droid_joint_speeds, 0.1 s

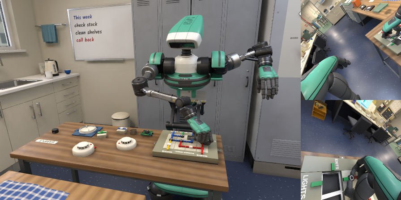R joints 80 10 -84 72 66 -48 10, 564 127 825, 2 3 -100, 58 81 3, 6, tips 18 31 107, 18 60 108, 6 45 63, -10 42 56, -22 42 51. L joints 67 123 -48 133 99 -53 20, 374 401 1035, 0 1 -100, -100 1 0, 96, tips 15 12 123, 21 -106 124, 4 -106 125, -13 -107 122, -28 -104 102. Torso joints 221. Base. Camera 1414 120 1287, -93 -26 -28, -26 96 -3

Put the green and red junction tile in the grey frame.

[0.00, 0.01, 0.00, 0.01, 0.00, 0.00, 0.00, 0.91, 0.000, -0.016, -0.002, 0.000, 0.000, 0.000, 0.000, 0.000, 0.000, 0.000, 0.000, 0.000, 0.000, 0.000, 0.000, 0.00, 0.00, 0.00, 0.01, 0.00, 0.00, 0.01, 0.00, 0.000, 0.000, 0.000, 0.000, 0.000, 0.000, 0.000, 0.000, 0.000, 0.000, 0.000, 0.000, 0.000, 0.000, 0.000, 0.000, 0.000, 0.000, 0.00]
